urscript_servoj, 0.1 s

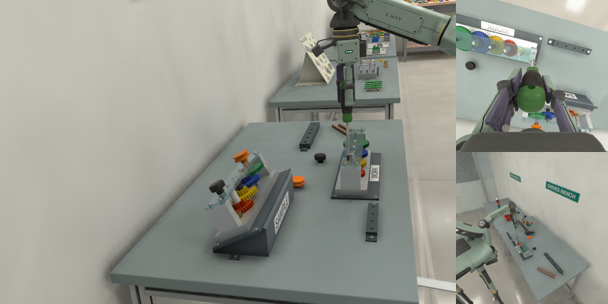R joints -69 121 66 86 58 113 -26, 661 136 278, 0 0 -100, 6 100 0, 33. Torso joints 603. Base. Camera 915 1337 568, 5 -95 -32, -99 -2 -11
servoj([-1.2053, 2.1050, 1.1510, 1.4946, 1.0200, 1.9707, -0.4581])
rq_move(186)
set_torso([0.603])
set_base([0.000, 0.000, 0.0000])

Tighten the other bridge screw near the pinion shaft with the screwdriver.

servoj([-1.2134, 2.1032, 1.1467, 1.5049, 1.0171, 1.9692, -0.8249])
rq_move(254)
set_torso([0.605])
